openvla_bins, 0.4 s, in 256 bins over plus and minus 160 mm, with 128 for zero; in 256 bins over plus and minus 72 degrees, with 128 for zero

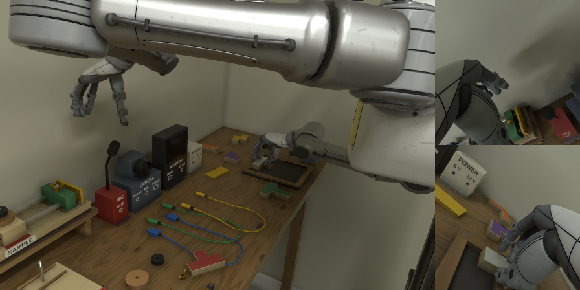R 163 53 1370, -31 71 63, -73 -61 33, 18, tips 15 31 134, 26 70 136, 6 59 131, -11 47 61. L -266 -72 864, -6 92 39, 91 21 -37, 104, tips 9 10 133, 25 -112 135, 6 -113 135, -11 -113 131. Base. Camera 621, 6 -92 -40

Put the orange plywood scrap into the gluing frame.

106 98 135 118 143 137 131 126 117 128 128 137 128 129 143 129 128 126 133 128 128 128 128 128 128 255 128 128 128 128 128 128 128 128 128 128 128 128 128 128 128
